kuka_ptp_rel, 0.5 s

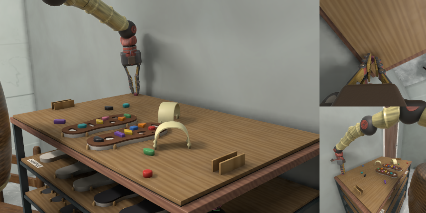R joints -7 66 21 30 -1 56 136, 878 103 44, 11 0 -99, -78 62 -8, 10. Torso joints 347. Base. Camera -279 -1153 369, 71 67 -24, 68 -73 -3

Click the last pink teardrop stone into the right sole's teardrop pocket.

PTP_REL {A1 3.04, A2 -15.84, A3 9.40, A4 12.57, A5 -0.71, A6 -6.08, A7 4.38}
GRIP(9.8)
